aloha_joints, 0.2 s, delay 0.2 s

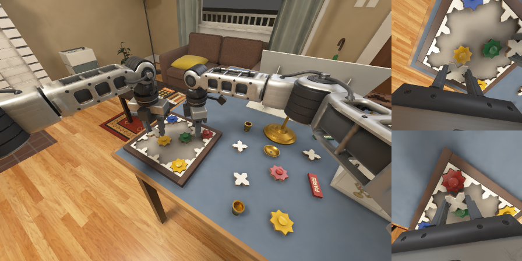R joints 84 18 -90 65 85 -86 -44, 547 -96 53, 0 0 -100, -100 -2 0, 40. L joints 85 14 -85 68 -96 92 31, 526 53 88, -1 0 -100, -40 -92 0, 40. Torso joints 361. Base. Camera 122 -15 441, 73 -13 -67, -18 -98 0
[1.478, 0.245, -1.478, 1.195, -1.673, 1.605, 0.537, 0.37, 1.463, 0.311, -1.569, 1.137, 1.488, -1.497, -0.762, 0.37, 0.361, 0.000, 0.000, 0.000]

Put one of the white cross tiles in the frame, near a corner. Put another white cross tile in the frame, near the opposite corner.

[1.469, 0.250, -1.471, 1.180, -1.682, 1.603, 0.821, 0.00, 1.463, 0.311, -1.569, 1.137, 1.489, -1.497, -0.762, 0.28, 0.361, 0.000, 0.000, 0.000]
